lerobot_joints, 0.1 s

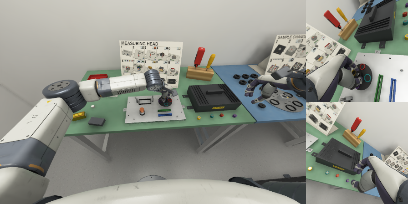R joints 95 105 -76 128 78 -75 37, 395 -455 190, 0 0 -100, 98 -21 0, 26, tips 15 26 124, 23 67 125, 6 67 125, -10 40 66, -21 39 60. L joints 81 12 -89 91 57 -59 42, 546 -118 45, 0 0 -100, -71 70 0, 9, tips 16 -30 124, 16 -62 125, 6 -45 63, -10 -43 56, -22 -42 51. Torso joints 621. Base. Head -5 49. Camera 128 -6 509, 65 -5 -76, -8 -100 0
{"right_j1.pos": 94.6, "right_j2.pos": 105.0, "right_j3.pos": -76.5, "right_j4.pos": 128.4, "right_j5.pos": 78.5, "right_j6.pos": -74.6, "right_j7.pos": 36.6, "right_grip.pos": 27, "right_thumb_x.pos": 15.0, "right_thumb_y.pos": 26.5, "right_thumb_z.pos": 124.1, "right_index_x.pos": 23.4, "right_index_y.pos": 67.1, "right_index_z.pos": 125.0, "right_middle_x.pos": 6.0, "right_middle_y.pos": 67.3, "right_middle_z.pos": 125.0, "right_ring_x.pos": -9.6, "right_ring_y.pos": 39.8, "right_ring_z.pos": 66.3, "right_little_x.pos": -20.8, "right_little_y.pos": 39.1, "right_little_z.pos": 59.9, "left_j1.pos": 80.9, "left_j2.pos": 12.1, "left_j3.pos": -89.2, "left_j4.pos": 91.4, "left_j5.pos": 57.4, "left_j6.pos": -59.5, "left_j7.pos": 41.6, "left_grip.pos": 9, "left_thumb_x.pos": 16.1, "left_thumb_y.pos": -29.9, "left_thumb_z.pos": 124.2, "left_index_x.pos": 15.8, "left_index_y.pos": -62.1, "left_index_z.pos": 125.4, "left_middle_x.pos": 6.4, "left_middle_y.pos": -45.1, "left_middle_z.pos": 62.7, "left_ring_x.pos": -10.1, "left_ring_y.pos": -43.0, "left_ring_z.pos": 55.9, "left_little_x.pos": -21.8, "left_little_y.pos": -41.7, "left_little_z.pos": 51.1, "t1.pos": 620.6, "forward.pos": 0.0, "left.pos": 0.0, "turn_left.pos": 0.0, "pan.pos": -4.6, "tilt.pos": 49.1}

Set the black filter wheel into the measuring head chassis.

{"right_j1.pos": 94.6, "right_j2.pos": 105.0, "right_j3.pos": -76.5, "right_j4.pos": 128.4, "right_j5.pos": 78.5, "right_j6.pos": -74.6, "right_j7.pos": 36.6, "right_grip.pos": 27, "right_thumb_x.pos": 15.1, "right_thumb_y.pos": 26.4, "right_thumb_z.pos": 124.1, "right_index_x.pos": 23.9, "right_index_y.pos": 66.6, "right_index_z.pos": 125.5, "right_middle_x.pos": 6.0, "right_middle_y.pos": 66.9, "right_middle_z.pos": 125.5, "right_ring_x.pos": -9.7, "right_ring_y.pos": 39.7, "right_ring_z.pos": 66.2, "right_little_x.pos": -20.6, "right_little_y.pos": 39.1, "right_little_z.pos": 60.1, "left_j1.pos": 80.5, "left_j2.pos": 12.1, "left_j3.pos": -89.4, "left_j4.pos": 91.3, "left_j5.pos": 56.9, "left_j6.pos": -59.1, "left_j7.pos": 41.6, "left_grip.pos": 0, "left_thumb_x.pos": 16.1, "left_thumb_y.pos": -32.9, "left_thumb_z.pos": 123.2, "left_index_x.pos": 15.8, "left_index_y.pos": -59.1, "left_index_z.pos": 124.4, "left_middle_x.pos": 6.4, "left_middle_y.pos": -45.2, "left_middle_z.pos": 62.8, "left_ring_x.pos": -10.3, "left_ring_y.pos": -43.3, "left_ring_z.pos": 55.7, "left_little_x.pos": -21.1, "left_little_y.pos": -40.8, "left_little_z.pos": 51.8, "t1.pos": 620.7, "forward.pos": 0.0, "left.pos": 0.0, "turn_left.pos": 0.0, "pan.pos": -4.6, "tilt.pos": 49.1}
